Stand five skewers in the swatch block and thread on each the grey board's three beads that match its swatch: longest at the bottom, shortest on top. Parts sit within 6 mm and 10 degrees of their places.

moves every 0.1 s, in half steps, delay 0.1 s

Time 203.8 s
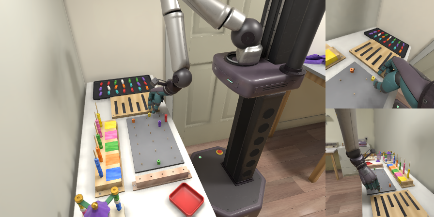C536 R483643448470594484451500587012t515528625i515566626m506544574r490540566l479539559e504520475

R490516493
R489522494
R491524495
R493520496
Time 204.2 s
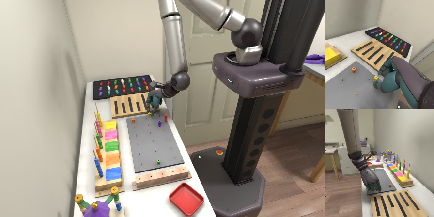C536 R481646447470594484451500587012t515528625i515566626m506544574r490540566l479539559e502522474

R496514498
R498510499
hold
hold
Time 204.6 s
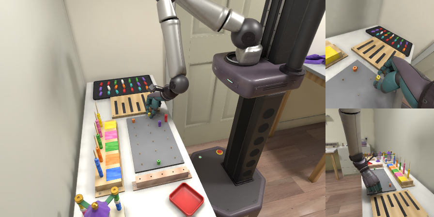C536 R480649446470594483451500587012t515528625i515566626m506544574r490540566l479539559e500525473

hold
Rt500506500i501493500
hold
Rt500507499i501493499
Rt499508499i500493499
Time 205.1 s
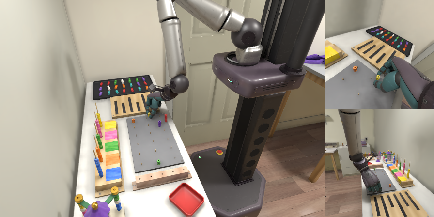C536 R480649446470594483451500587007t515530625i516561626m506544574r490540566l479539559e500525473

hold
Rt499503499i500499499
Rt500507498i501495498m500500498r500501499l500500499
Rt500508497i501494498m500500497r500500497l500500497
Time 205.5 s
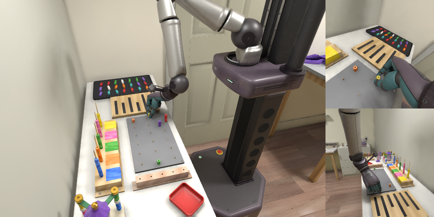C536 R480649446470594483451500587003t516533625i516557626m506544574r490540566l479539559e500525473

R504498502t500509497i501493498m500500497
R504490502m500500497r500500497l501500497
R504474502t500507498m500500497r500500497
R502458501t500505499i501495499m500500497l500501498
